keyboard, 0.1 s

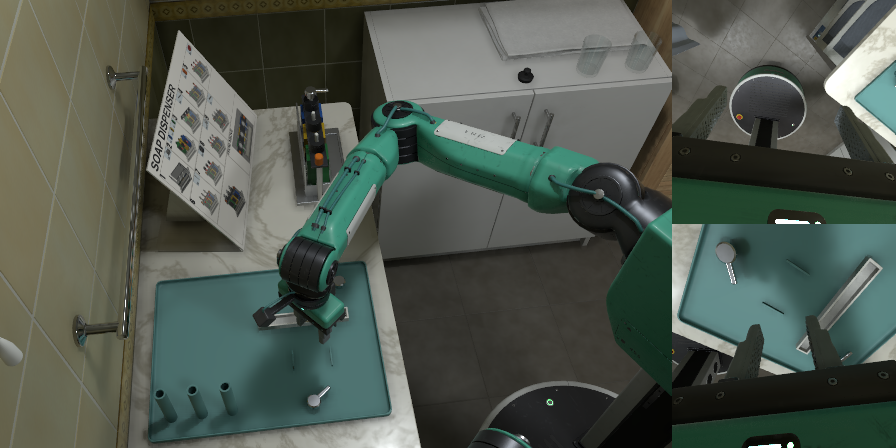R -41 1046 569, 1 100 2, -75 -1 66, 43. L 141 814 174, 0 100 0, -56 0 83, 110. Base. Camera 1175, 0 79 61, 100 0 0

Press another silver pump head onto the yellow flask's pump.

R> d1 f10 s21 q2
